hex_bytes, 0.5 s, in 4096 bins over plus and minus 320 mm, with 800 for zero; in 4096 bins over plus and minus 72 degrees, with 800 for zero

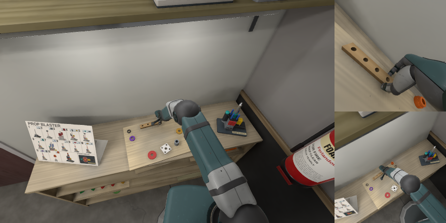R -64 903 630, -1 100 -1, -34 0 94, 14, tips 16 25 124, 15 63 126, 7 45 62. Base. Head 11 51. Camera 927, 0 78 63, 100 0 0

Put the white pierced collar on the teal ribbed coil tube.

7FC8138008017F87F7DBB7FA74783B7E68A5842800800800800800800800800
